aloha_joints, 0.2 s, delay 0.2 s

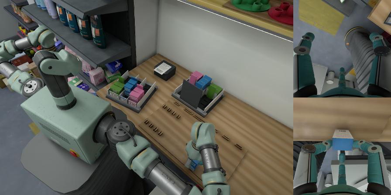R joints 90 109 -93 138 -129 109 -53, 204 -472 96, -1 -4 -100, -68 -73 4, 45, tips 0 -34 146, 29 20 146, -20 11 144. L joints 110 89 -87 136 -122 134 -48, 272 400 205, 0 0 -100, 68 -74 0, 142, tips 0 82 147, 71 -41 147, -71 -41 147. Torso joints 381. Base. Camera -200 -450 929, 57 32 -75, 50 -87 1
[1.924, 1.552, -1.523, 2.366, -2.136, 2.331, -0.834, 1.00, 0.000, 0.082, 0.147, 0.071, -0.041, 0.147, -0.071, -0.041, 0.147, 1.566, 1.906, -1.617, 2.415, -2.249, 1.901, -0.918, 0.32, 0.000, -0.034, 0.146, 0.029, 0.020, 0.146, -0.020, 0.011, 0.144, 0.381, 0.000, 0.000, 0.000]

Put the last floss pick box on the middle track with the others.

[1.923, 1.550, -1.524, 2.363, -2.137, 2.329, -0.834, 1.00, 0.000, 0.082, 0.147, 0.071, -0.041, 0.147, -0.071, -0.041, 0.147, 1.574, 1.736, -1.496, 2.448, -2.225, 2.042, -0.807, 0.21, 0.000, -0.025, 0.144, 0.020, 0.010, 0.143, -0.018, 0.011, 0.143, 0.381, 0.000, 0.000, 0.000]
